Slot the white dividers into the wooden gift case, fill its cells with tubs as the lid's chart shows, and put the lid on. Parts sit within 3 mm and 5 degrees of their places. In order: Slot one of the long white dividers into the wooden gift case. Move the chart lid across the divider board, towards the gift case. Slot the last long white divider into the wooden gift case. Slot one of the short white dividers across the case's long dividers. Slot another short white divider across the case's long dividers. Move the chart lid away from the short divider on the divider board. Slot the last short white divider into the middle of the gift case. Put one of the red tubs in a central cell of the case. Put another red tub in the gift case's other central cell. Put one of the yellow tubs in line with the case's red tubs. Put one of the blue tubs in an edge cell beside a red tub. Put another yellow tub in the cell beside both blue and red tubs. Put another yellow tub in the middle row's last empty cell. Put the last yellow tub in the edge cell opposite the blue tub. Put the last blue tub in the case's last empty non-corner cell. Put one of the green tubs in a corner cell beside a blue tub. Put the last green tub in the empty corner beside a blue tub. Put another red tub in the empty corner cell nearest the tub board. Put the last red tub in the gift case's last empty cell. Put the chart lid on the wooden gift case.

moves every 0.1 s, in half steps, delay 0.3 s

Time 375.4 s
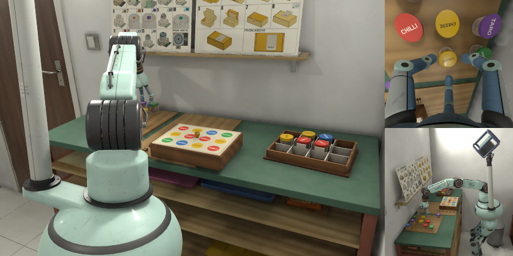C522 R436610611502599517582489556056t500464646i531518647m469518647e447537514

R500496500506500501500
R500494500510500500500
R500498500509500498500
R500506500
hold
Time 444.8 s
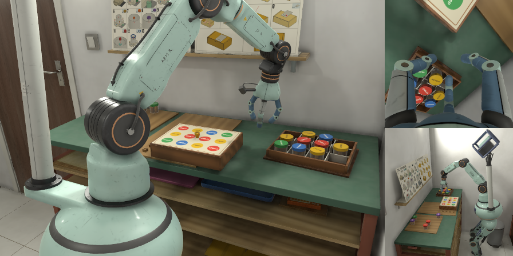C522 R556603527489599513535492593055t500464647i531517647m469518647e505499470

R433496588510502493500
R435498586511502494500
R436500585511502494500
R436500588511502494500
R436502588511502494500
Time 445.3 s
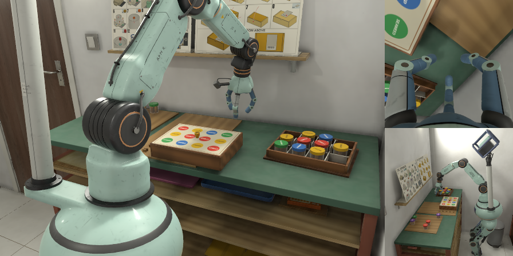C522 R538602551495598521536482592055t500464647i531517647m469518647e495497477

R436506585511502494500
R435508586511502494500
R435508586511502494500
R436508585510502493500
R436508588510502493500
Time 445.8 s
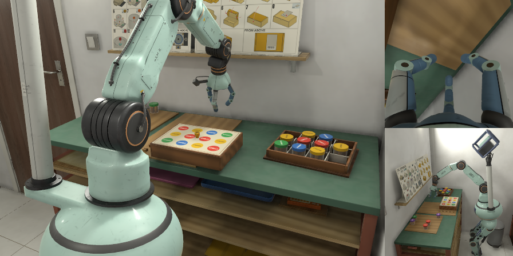C522 R519603577502595531536470588055t500464647i531517647m469518647e485501488

R438508584511502494500
R445508574509502496500
R458506557508502497500
R470506540
R482504523503500498500
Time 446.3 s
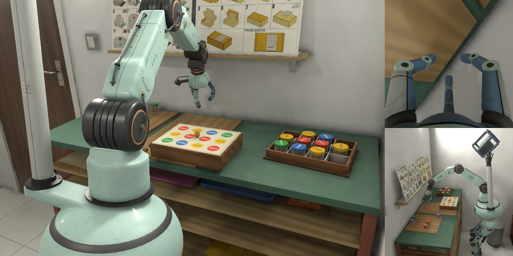C522 R504605598507592538536462585055t500464647i531517647m469518647e479508497

R493502510
hold
hold
R500502500
B500503500
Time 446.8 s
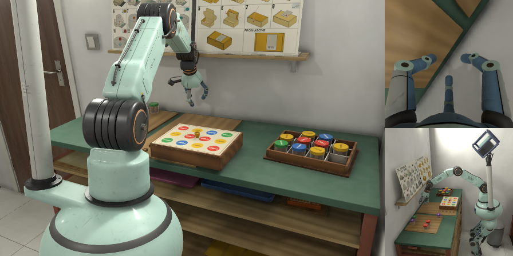C522 R498606606509591541536459584055t500464647i531517647m469518647e475514502

B500507500
B499512500
B499517500
B499522500
B499526500
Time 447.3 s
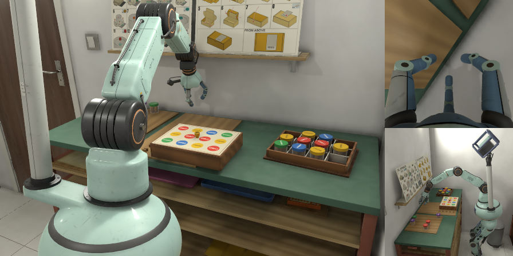C522 R496606606509591541536459584055t500464647i531517647m469518647e474514503

B499529500
B499532500
B499534501
B498535501
B498537500
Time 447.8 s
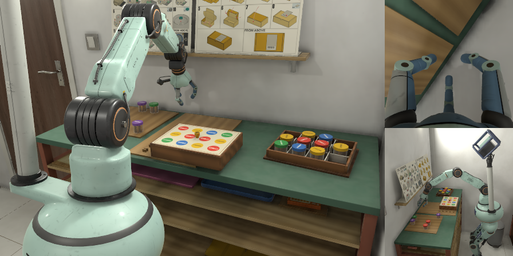C522 R484606612509591541536459584055t500464647i531517647m469518647e463514508

B499537500
B499536500
B499535500
B498534500
B498531500
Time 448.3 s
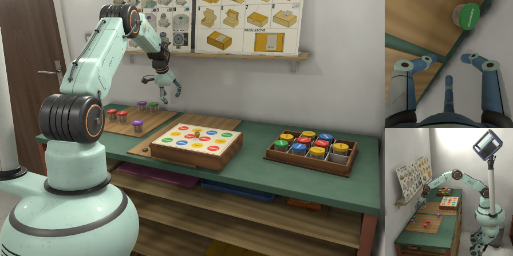C522 R466606620509591541536459584055t500464647i531517647m469518647e445514516

B499527500
B499523500
B499520500
B500516500
B500511501
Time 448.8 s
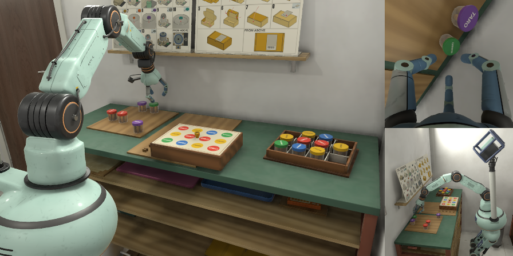C522 R450606627509591541536459584055t500464647i531517647m469518647e429514523

hold
hold
hold
R508512507 B500501500
R511522514
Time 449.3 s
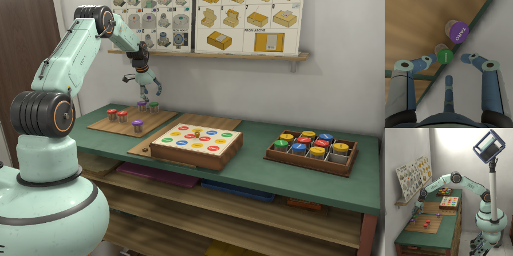C522 R444606630509591541536459584055t500464647i531517647m469518647e422514526

R510522513
R506514505
R503508500
hold
hold
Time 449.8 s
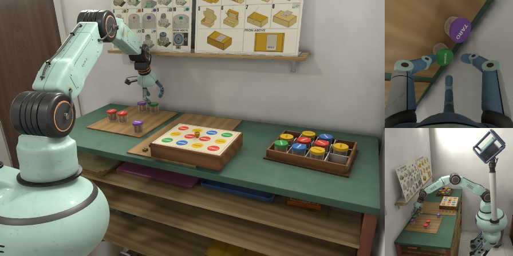C522 R446610632509591541536459584055t500464647i531517647m469518647e423517528

hold
R500500500
hold
R500502500500502500500
R500512503500506500500
R500524503500510500500
R500534503
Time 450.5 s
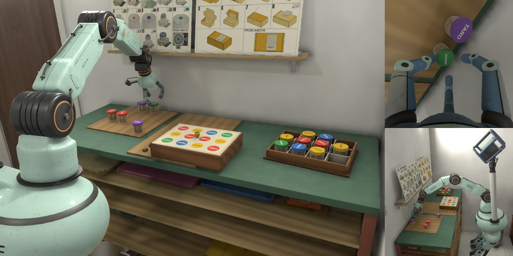C522 R446611632509591541536459584055t500464647i531517647m469518647e423518529

R500536503
R501528502
R502518499
hold
R500502500
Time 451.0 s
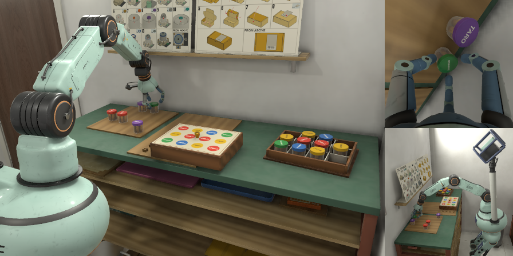C522 R446617633511591540540459582055t500464647i531517647m469518647e423522531

R500500500500502500500
Rt500505500i495497500m505497500
hold
Rt500505500i495497500
Rt500505500i495497500m505497500
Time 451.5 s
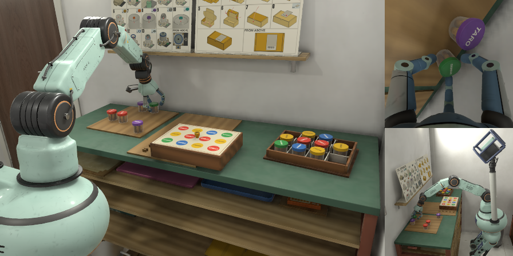C522 R446619633511591540540459582055t500464647i531517647m469518647e423523531

Rt500505500i495497500m505497500
Rt500501500i498499499m502499499
Rt500505498i491495496m508495496
Rt500511496i485492493m515491493
Rt500515494i481489491m519489491
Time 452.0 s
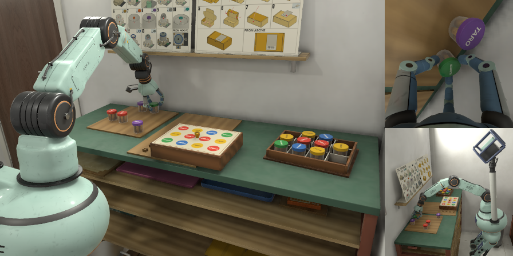C522 R446619633511591540541459582043t500471647i526514648m474515648e423523531

Ri482490492
hold
Rm518491493
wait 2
R493478488
R488452474
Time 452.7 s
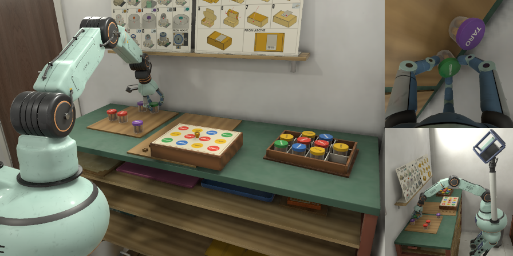C522 R446619633511591540541459582040t500472646i525513646m475514646e423523531

R491430457
R501424444500502500500
R535442439498510501500
R569466439497518502500
R587484440495520504500
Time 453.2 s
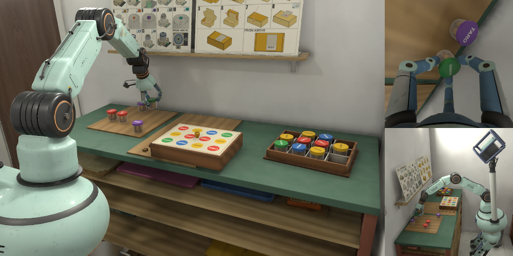C522 R445610627512591541540458581040t500472646i525513646m475514646e422513526

R591490442497522502500
R591492442497522500500
R591492442497522500500
R591492442496522501500
R590494440497522500500
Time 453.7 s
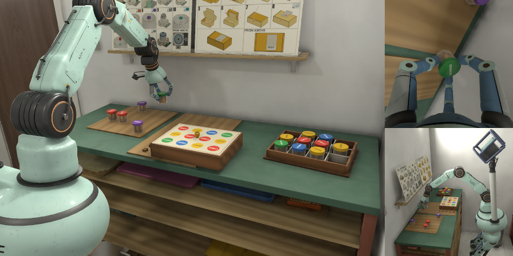C522 R462601611516591537553460575040t500472646i525513646m475514646e427502515

R589496439499522498500
R589496439500522500500
R589498436498522501500
R587500436499522498500
R587502433499522498500
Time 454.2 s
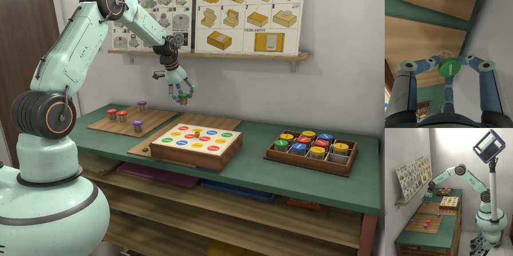C522 R490599593523592531569462562040t500472646i525513646m475514646e437499507

R585504434499522498500
R583506434500522497500
R581506432500520497500
R582506429500522497500
R583508428500522497500
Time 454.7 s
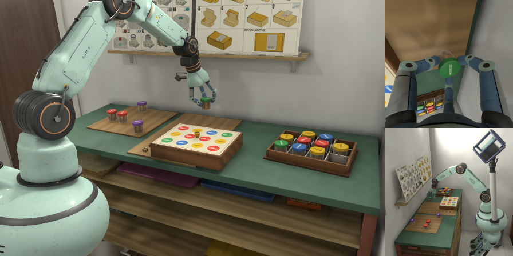C522 R512600577528592526579462548040t500472646i525513646m475514646e444499502

R582510429500522497500
R581508432500522497500
R570506440500518497500i482492493
R554506452500514497500
R538502467500510497500
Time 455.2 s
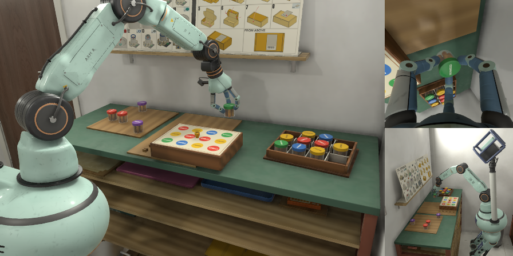C522 R537602556535591520587460529040t500472646i525513646m475514646e455503496

R521502482502506499500
R510502493
hold
R500500500499500498500
hold
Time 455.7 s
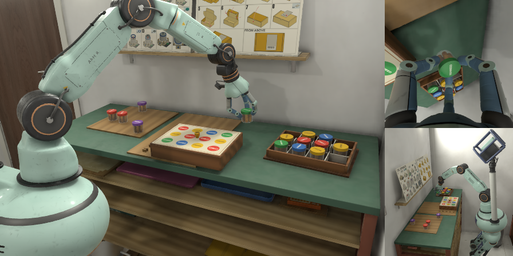C522 R548603546538591517589459520040t500472646i524514646m475514646e459505494

hold
hold
B500498500
B500494500
B500490500
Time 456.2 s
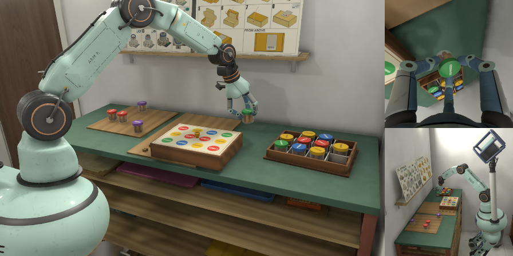C522 R548603546539591517589458520040t500472646i524514646m475514646e460505494

B500487500
B500484500
B500481500
B500477500
B500474500
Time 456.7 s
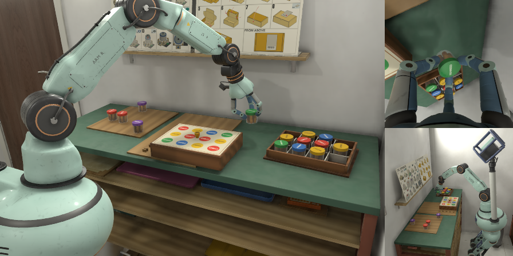C522 R553603544539591517589458520040t500472646i524514646m475514646e463505492

B500471501
B500469501
B501467500
B501466500
B500464500
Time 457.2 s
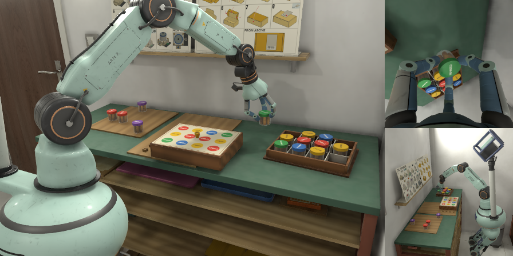C522 R565603538539591517589458520040t500472646i524514646m475514646e474505486

B500463500
B500461500
B500461501
B500461501
B500462500
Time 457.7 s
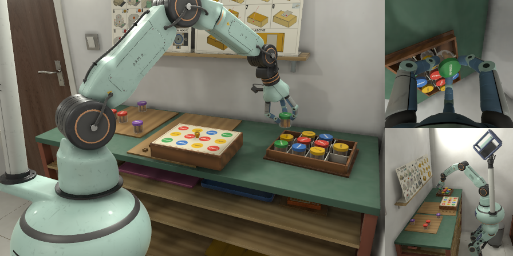C522 R582603529539591517589458520040t500472646i524514646m475514646e491505478

B500463500
B500464500
B501465500
B501467500
B500469501
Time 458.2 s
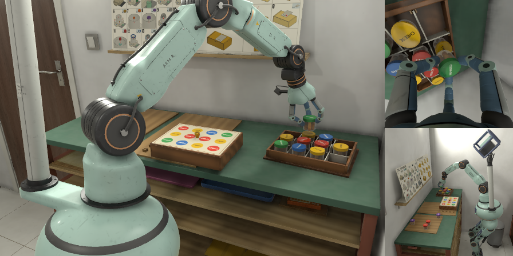C522 R601603520539591517589458520040t500472646i524514646m475514646e510505469

B500471501
B500473500
Ri483490493 B500477500
B500480500
B500483500
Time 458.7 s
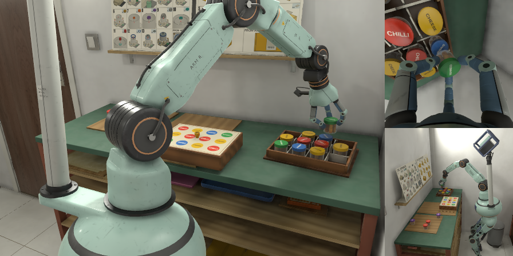C522 R616603513539591517589458521040t500472646i524514646m475514646e526505461

B500486500
B500490500
B500494500
hold
hold
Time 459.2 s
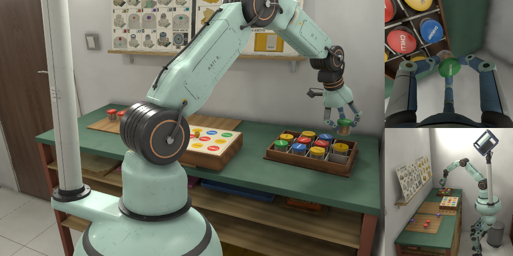C522 R625603508539591517589458521040t500472646i525513646m475514646e536505456

hold
hold
hold
R502510496
R502518493
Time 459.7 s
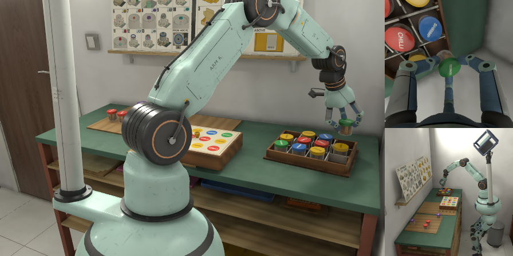C522 R625603508539591517589458521040t500472646i525513646m475514646e537505456

R502518496
R502512499
R500506500
hold
R499502498
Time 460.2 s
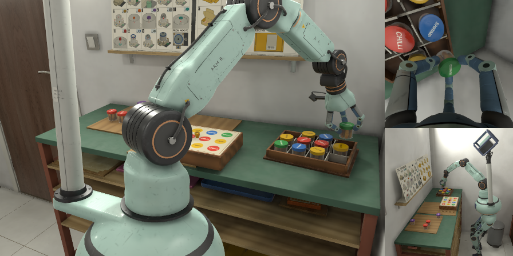C522 R626606507539591517589458521040t500472646i525513646m475514646e538506456

hold
Rt500514494i482492493
hold
hold
R498508501498502507500
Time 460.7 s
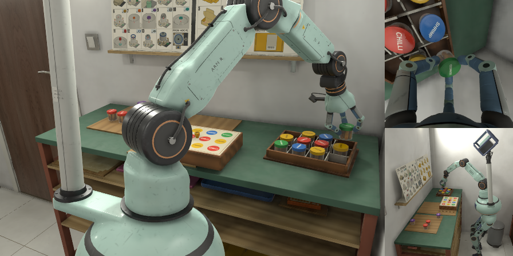C522 R626607507539591517589458521040t500472646i525513646m475514646e538506456

R497518502494502512500
R497530502494500509500
R497538502
R497532500
R500520500
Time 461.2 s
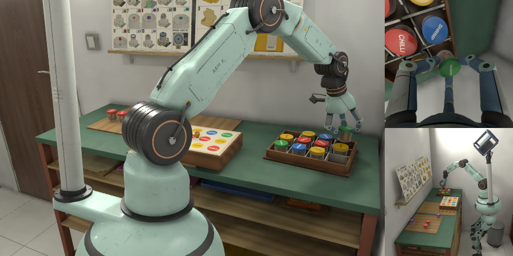C522 R625611508534593514591464521040t500472646i524514646m475515646e540510457

R500510500
R500504500
hold
hold
R503506500
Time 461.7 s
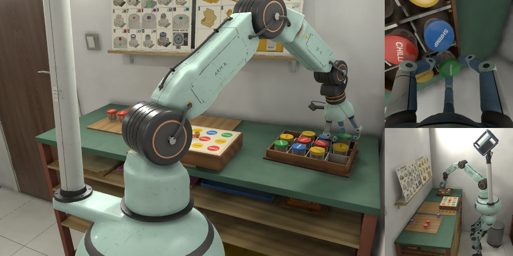C522 R625616508533593514591464521040t500472646i524514646m475515646e542512458

R504510502
R503508500
Rt500510496i487492495m514493495
Rt500503499i495497499m505498499
R500500500t500499500i501501500m499500500
Rt500497500i502502500m497501500
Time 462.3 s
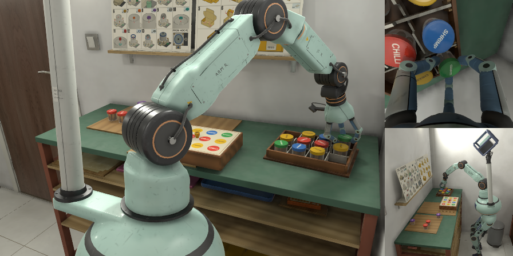C522 R626617508533593514591464521040t500472646i524514646m475515646e542513459

Rt500497500i502502500m497502500
hold
Ri502501500
Rt500499501i502501500
Rt500498501m499500500
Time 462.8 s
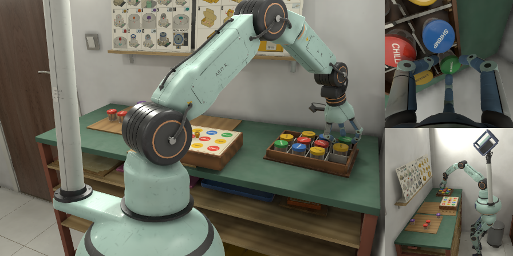C522 R626617508533593514591464521047t500469646i527516647m472516647e542513459

hold
Rt500499500i501500500
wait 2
R500486500
R500474500
R500466500
R502468499498498501500
R506480498494496502500
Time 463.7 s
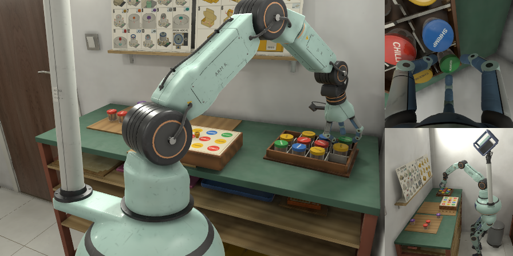C522 R626615508533593514591464521051t500466647i529517647m471517647e542512459

R512488496490492503500
R518498494482486506500
R523502491476480508500
R524504489472478509500
R524504489472478509500
